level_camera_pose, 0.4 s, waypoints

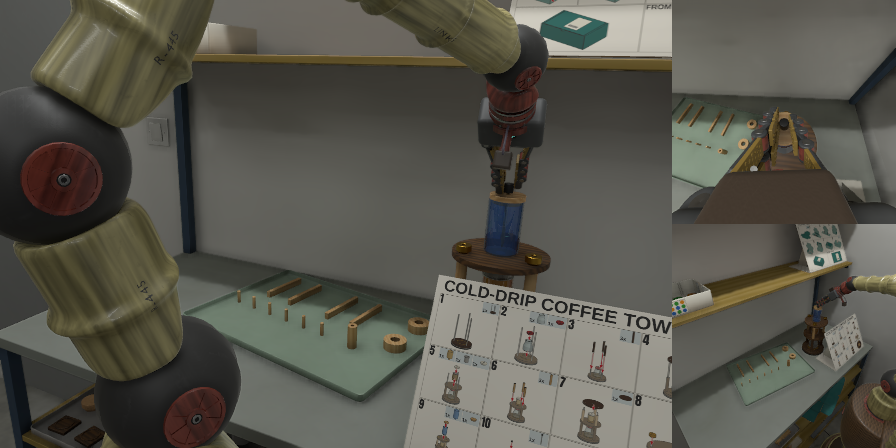R 301 174 893, 27 69 67, 93 -2 -36, 15. Base. Camera 1397, 1 28 96, 100 -2 0
R575543473527569567593498464015 B500500500

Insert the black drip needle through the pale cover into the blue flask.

R575544473527569567593498464027
